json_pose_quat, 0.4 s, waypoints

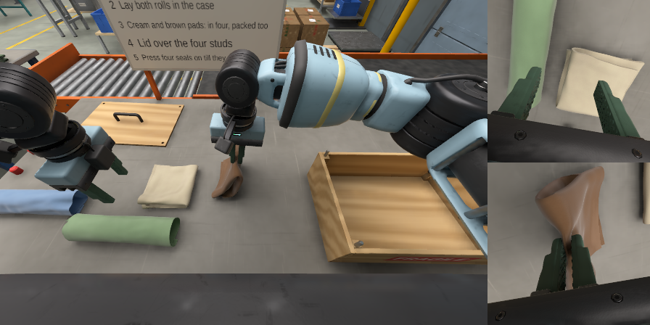R 479 19 123, -1 6 -100, 5 100 6, 8. L 390 286 143, 1 0 -100, 100 -1 1, 60. Base. Head 0 53. Camera 197 0 478, 60 0 -80, 0 -100 0
{"right": {"position": [0.479, 0.019, 0.123], "rotation": [0.004, -0.024, -0.999, -0.030], "gripper": 0.008}, "left": {"position": [0.390, 0.286, 0.143], "rotation": [0.004, 0.710, 0.705, 0.004], "gripper": 0.060}, "base": [0.000, 0.000, 0.000], "head": [0.001, 0.925]}

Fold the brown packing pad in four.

{"right": {"position": [0.478, 0.011, 0.120], "rotation": [0.004, -0.024, -0.999, -0.034], "gripper": 0.006}}
